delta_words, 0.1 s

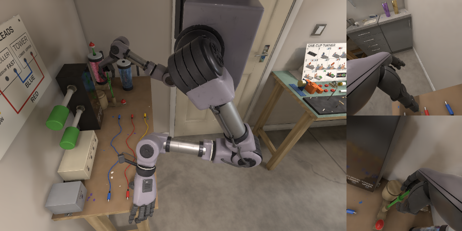R -370 597 929, 0 100 -7, -100 0 5, 34, tips 15 21 125, 22 70 126, 5 70 125, -11 40 66, -27 38 59. L -125 668 246, -38 92 4, -24 -14 96, 96, tips 15 12 123, 26 -105 124, 5 -106 125, -16 -106 122, -40 -102 103. Base. Camera 813, 2 70 72, 100 -3 0

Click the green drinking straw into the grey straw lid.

R up 1 close 6t500504500i500497500m500497500r500500500l500500500 B500500500
